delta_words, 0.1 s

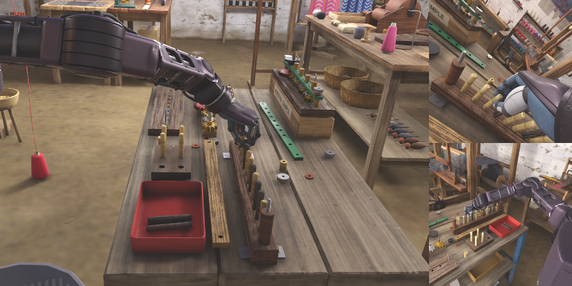R 88 397 833, 12 99 5, 99 -12 6, 2, tips 12 32 103, 20 50 106, 5 44 104, -9 35 47, -18 33 44. Base. Camera 482, 2 43 90, 100 -5 0

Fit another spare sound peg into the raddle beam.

R open 1t500498500i500502500m500502500r500500499l501500500 B500500500
